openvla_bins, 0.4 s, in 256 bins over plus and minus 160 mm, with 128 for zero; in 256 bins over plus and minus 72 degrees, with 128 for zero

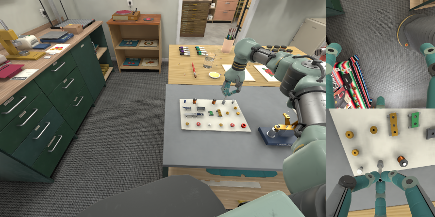R 351 -85 758, 0 71 71, -74 -48 47, 3, tips 0 -10 146, 8 4 146, -8 4 146. L -518 64 173, 0 71 71, 95 -22 22, 142, tips 0 82 147, 71 -41 147, -71 -41 147. Base. Head -18 45. Camera 566, 0 -70 -71

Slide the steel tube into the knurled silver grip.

129 105 103 128 128 128 0 128 128 128 128 128 128 128 128 128 128 128 128 128 128 128 255 128 128 128 128 128 128 128 128 128 128 128 128 128 128
